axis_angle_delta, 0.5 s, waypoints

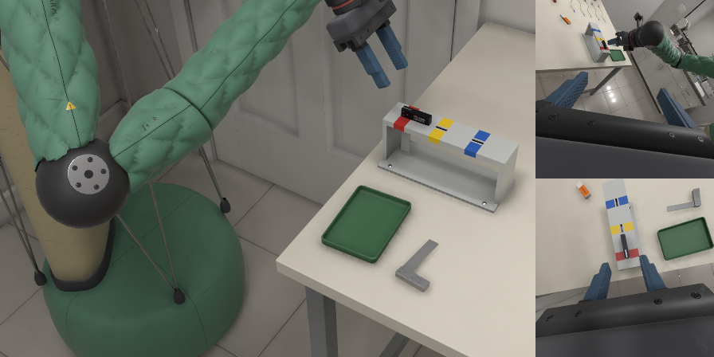R 603 -356 974, 44 -33 -84, -60 -80 0, 46. L 530 19 1166, 5 -91 -41, -88 -24 42, 110. Camera 463 -1373 1736, -5 72 -69, 100 -1 -9

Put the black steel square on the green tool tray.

right position: 3.0 -2.4 -6.0; gripper: 2.6
left position: 0.0 0.0 0.0; rotation: -0.71 -0.68 0.18 0.1
